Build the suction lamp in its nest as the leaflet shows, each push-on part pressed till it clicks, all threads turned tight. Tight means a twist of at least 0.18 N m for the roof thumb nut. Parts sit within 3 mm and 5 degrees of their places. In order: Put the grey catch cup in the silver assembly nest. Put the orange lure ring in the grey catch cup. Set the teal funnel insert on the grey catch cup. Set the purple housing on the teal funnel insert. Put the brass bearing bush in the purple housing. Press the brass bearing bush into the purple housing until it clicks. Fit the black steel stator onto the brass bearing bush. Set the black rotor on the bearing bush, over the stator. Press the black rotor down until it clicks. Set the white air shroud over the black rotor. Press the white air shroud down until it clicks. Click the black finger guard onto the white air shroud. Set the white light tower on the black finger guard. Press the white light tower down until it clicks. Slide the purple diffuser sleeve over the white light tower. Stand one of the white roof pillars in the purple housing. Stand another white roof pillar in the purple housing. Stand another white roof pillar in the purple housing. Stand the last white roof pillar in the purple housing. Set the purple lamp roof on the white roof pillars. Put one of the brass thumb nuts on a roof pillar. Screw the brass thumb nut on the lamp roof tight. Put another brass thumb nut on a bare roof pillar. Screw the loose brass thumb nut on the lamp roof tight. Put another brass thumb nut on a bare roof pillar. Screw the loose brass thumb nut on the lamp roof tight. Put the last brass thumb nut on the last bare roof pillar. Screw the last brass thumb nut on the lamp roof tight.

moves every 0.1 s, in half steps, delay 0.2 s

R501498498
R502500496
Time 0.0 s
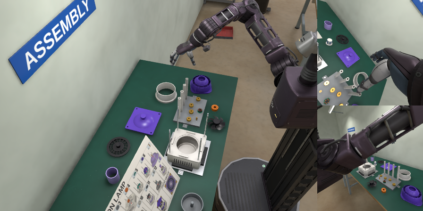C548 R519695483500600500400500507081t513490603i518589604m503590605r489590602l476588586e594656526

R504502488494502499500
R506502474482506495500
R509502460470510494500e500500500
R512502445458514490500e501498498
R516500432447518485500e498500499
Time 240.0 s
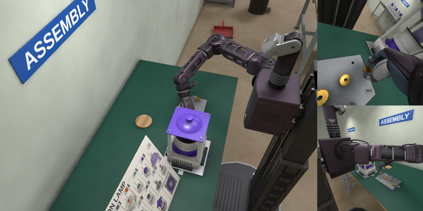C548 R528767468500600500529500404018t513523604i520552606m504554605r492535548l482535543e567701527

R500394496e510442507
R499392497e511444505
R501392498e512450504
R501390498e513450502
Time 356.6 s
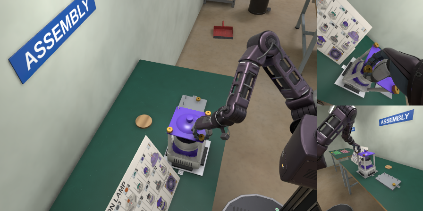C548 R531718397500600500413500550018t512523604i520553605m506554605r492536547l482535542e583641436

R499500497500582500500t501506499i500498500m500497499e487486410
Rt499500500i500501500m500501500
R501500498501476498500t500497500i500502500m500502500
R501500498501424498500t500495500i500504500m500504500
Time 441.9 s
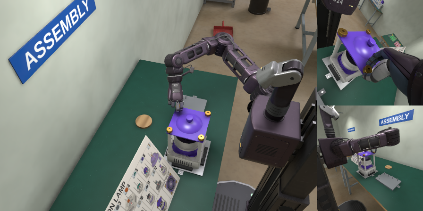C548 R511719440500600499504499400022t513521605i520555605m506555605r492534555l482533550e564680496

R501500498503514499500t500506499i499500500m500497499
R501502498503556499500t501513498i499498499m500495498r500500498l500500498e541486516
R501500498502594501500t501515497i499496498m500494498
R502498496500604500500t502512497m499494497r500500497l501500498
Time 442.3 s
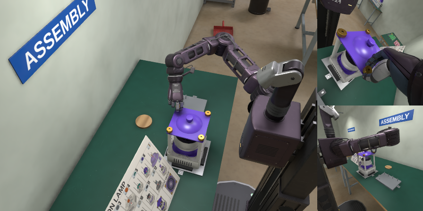C548 R511719440500600500495500400021t512521605i520554606m505554606r492534555l482533550e565680497

R502498496499604502500t503513497i499493498m499492497l501501498e552468508
R500498496499600502500t504514496m500491496r500500498
R500498496499598502500r500500498l500500498
R500500496500600500500r500500498l500500498e490458484
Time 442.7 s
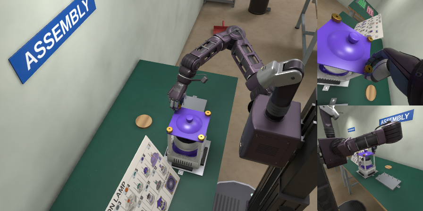C548 R511719440500600501428501431018t511523604i520554605m505554606r492534552l483533547e576674500

R500498496500604500500r499500498
R500498496500606500500e447446458
R501498494502610501500m499492497r500500498l500500498e435416429
R501498494502612501500e437384394
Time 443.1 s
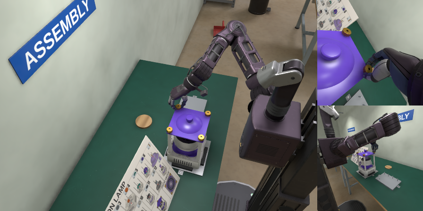C548 R511719440501600500400501499018t512523604i520554605m506554605r492534550l482533545e575666496

R500498496502614501500e444374362
R501498498503612499500e457390346
R500498500503612499500i499492497r500501499l500501499e462420349
R500498500504614502500
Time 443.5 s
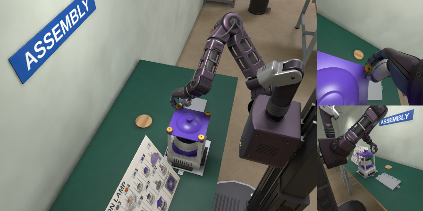C548 R511719440501600499431501572018t512523604i520554605m505554605r492534548l482533544e562644476

R500498500502614501500t503513496l500501500e459492412
R500498500501582498500t501506499i499497499m500496499e473494433
R501498498502536501500t500501500i500501500m500501500r500499501l500499500
R501498498502482501500t500498500i500503501m500503500l500499500
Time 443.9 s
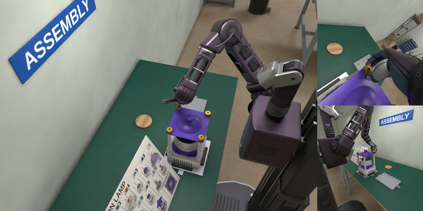C548 R511719440500600499505501600018t512522604i520553605m505553605r492535547l482534543e553634451

R501498498500428500500t501497500i500505501m500505500
R501500498500398500500t501495500i500507500m500508500r500500502l500500501e540498563
R501500498500392500500t500497500i500505500m500506500r500500503l501499504e543510587
R500500496500388500500m500503500r500499503e549528608
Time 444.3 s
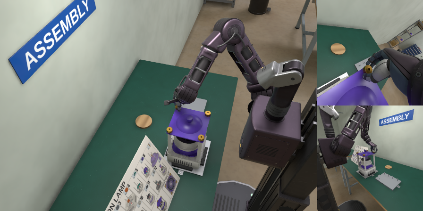C548 R511719440500600500479500598025t512520605i520557606m505557606r492534548l482534543e555632449

R500500496500388500500r499501504e549562633
R500500496500390500500r499501503e553592643
R501498498500390500500r500501503l500500501e559606631
R500498500499394502500r500500502l500500501
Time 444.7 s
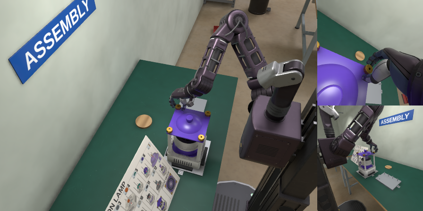C548 R511719439501600500413501550032t512517605i520561606m505562606r492534553l482533547e565639472

R501500498500400500500l500500501
R500500496500404500500l500500502
R497500496499408502500e517562533
R498500499499410502500e500586536
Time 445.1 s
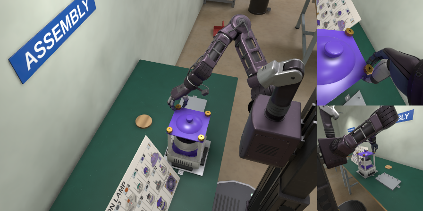C548 R512719440501600500403501475032t512517605i520561606m505562606r492534555l482532548e577657493

R502500501500404500500e479582523
R502500501502398501500t500503500i500496500m500497500
R500500496502394501500t500505500i500494500m500494500
R501500494500390500500t500505500i500493500
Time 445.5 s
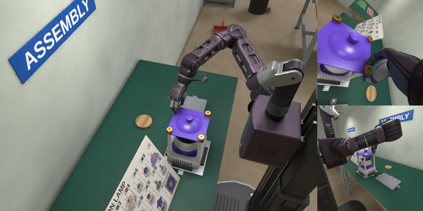C548 R512719440500600500442500419032t512517605i520561606m505562606r492534555l482532550e577672499

R502500496498420499500t500505500i499493500m500494500
R501500498500466500500t501500500i499493500m500494500
Ri500498500m500496500
Rt500506498i499496498m500497498
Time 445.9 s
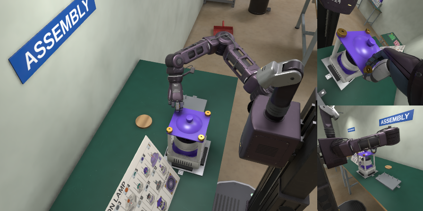C548 R511719440500600499503499400021t513521605i520554606m505555606r492534555l482532550e565679497

Rt500513497i499494498m500496497r500500498l500501498
R501500498500532500500t501520494i499491497m500492496l501500498e525486508
R501500498502578501500t502520494i499490496m500491496r500500497l501500498
R501498498502602501500t502520494i498489496m500490496l501501498
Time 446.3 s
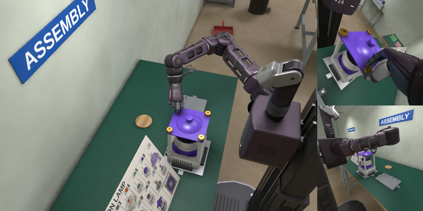C548 R511719440500600500501500400019t512522604i520553606m505554605r492534554l482533549e564679496

R499498497499606502500t503521493i497488496m499489495r500500498l501500498e557466511
R499498497499604502500m499488495r500500498l500500498
R499498497499598502500t504521493r500500498l500500498e525450490
R499498497500596500500r500500498
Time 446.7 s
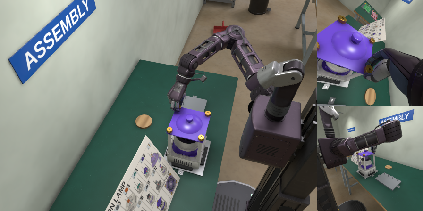C548 R511719440500600501434501425017t512524604i521553605m505555605r492534552l483533546e576673499

R499498497500596500500e479476485
R498498499500600500500r500501498l500501499
R498498499499596502500e447462462
R499498497499588502500e448434443
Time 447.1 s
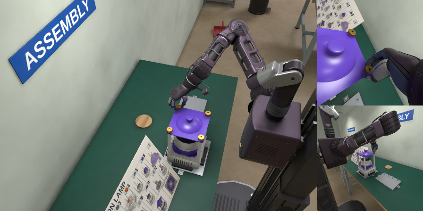C548 R511719440501600500401501487017t512524604i520553606m504554605r492534550l482533544e576664496

R501498498500586500500e452410417
R500498500500580500500t508522493r500501499l500501499e461406404
R500498500502552501500
R502498501500522500500t510522492e491478473
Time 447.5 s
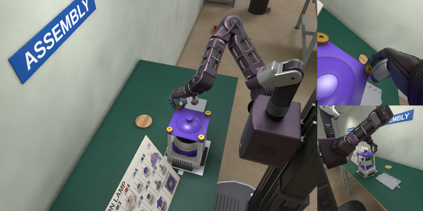C548 R511719440500600500413500549017t508523604i520552606m505554605r492535548l482534544e565652484

hold
hold
hold
Rt507519494i498491497
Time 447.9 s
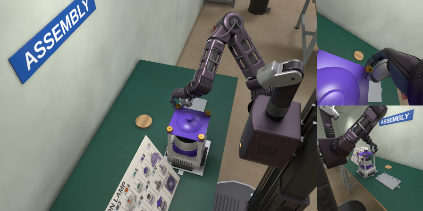C548 R511719440500600500422500563016t510524604i520550605m505555605r492536547l482535543e562644476

Rt503509498i499496499m500495498
R503498499500500500500t500499500i500501500m500501500
Rt500498500i500503500m500503500
Rt500496500i500504500m500504500
Rt500494500i500509500m500507500r500499502l500499501
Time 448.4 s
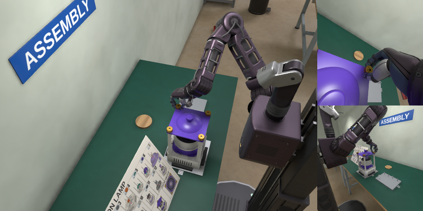C548 R511719440500600500422499563018t511522604i520551606m505555605r492536547l482535543e562643476

Ri499509499m500504500r500499504l500498504
Rt501498500r500499503l500499503
Ri500501500r500498503l501498503
R500500496t501501500r500499504l501499503
